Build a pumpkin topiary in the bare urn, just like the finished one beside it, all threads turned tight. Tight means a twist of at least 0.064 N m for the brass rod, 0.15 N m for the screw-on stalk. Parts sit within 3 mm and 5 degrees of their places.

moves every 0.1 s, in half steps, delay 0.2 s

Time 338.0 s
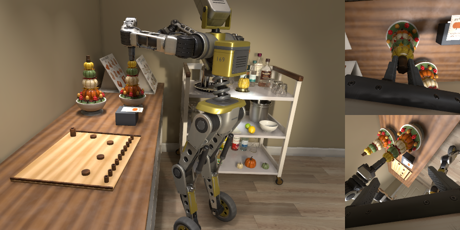C520 R477535687456565438565571528110e562525691 L436554643500600500463500407022e444515573

L500500500500496500500
hold
hold
hold
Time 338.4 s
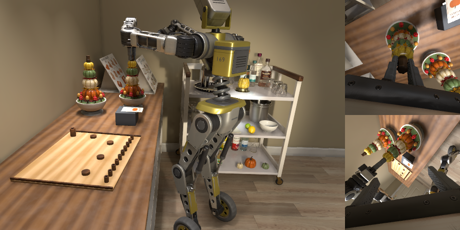C520 R477535687456565438565571528110e562525691 L436554643500600500449500414022e445516573

hold
L500500500500526500500
L500500500500556500500
L500500500500568500500
L500500500500570500500
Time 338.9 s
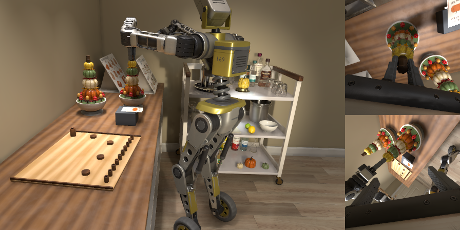C520 R477534687456565438565571528110e562525691 L436554643500600500439500421022e445516574

L500500500500570500500e500494500
L500500500500566500500
L500500500500540500500
L500500500500514500500
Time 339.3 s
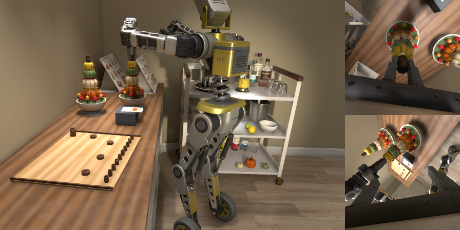C520 R477534687456565438565571528110e562525691 L436554643500600500408500461022e445516574

hold
hold
L500500500500502500514
hold
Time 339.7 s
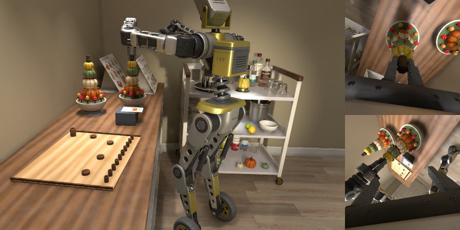C520 R477534687456565438565571528110e562525691 L436554643500600500404500472022e445516574

hold
hold
L500494500
L500482500
L502462497
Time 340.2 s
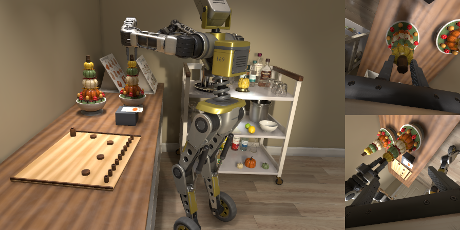C520 R477535687456565438565571528110e562525691 L436553643500600500404500473036e445515574

L508444491
L520442474500500500513e498456476
L537456452e488456445
L543472442500498500510e484476440
